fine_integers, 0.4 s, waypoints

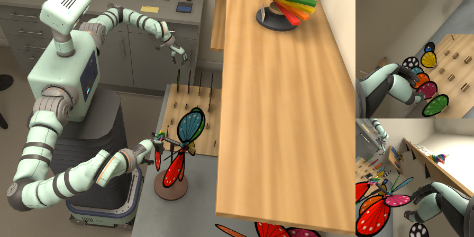R 415 -391 1248, 41 25 -88, 48 76 44, 26, tips 13 20 104, 20 59 106, 5 58 105. L 423 372 1012, 2 -2 -100, -100 9 -2, 26, tips 13 -20 105, 20 -59 105, 5 -58 105. Base. Camera 507 -881 1994, -4 66 -75, 99 10 3
41475,-39120,124794,8281,26355,5297,2554,1271,2027,10431,1987,5851,10555,536,5831,10480,42258,37227,101203,-21135,23200,-470,2631,1309,-1955,10457,1985,-5879,10530,505,-5813,10540,0,0,0

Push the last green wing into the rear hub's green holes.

41497,-39106,124777,8285,26357,5293,2560,1279,2013,10433,1985,5821,10514,534,5849,10487,42165,40703,94618,-21721,22494,-110,2656,1352,-1960,10463,1982,-5876,10527,502,-5807,10544,-2,-8,-1
